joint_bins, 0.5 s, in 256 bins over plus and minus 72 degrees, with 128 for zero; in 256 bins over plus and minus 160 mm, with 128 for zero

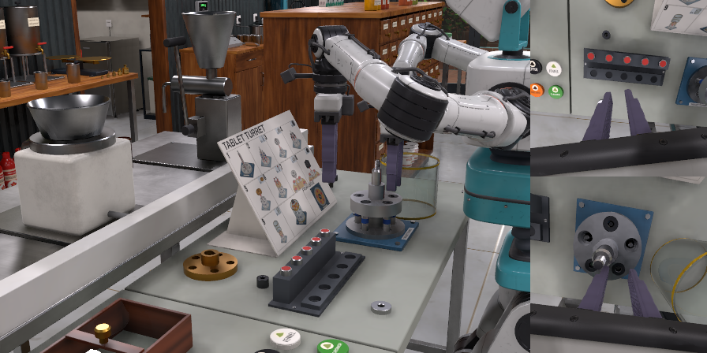R joints 108 20 -103 119 -78 76 -86, 323 -32 129, 0 1 -100, 3 -100 -1, 35. L joints 124 71 -102 118 110 -103 63, 359 326 248, 0 0 -100, 26 -96 0, 23. Torso joints 344. Base. Camera -76 1468 614, 43 -85 -29, -89 -45 -2

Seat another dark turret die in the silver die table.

140 143 138 120 145 145 113 70 128 128 128 128 128 128 128 46 128 128 128 128
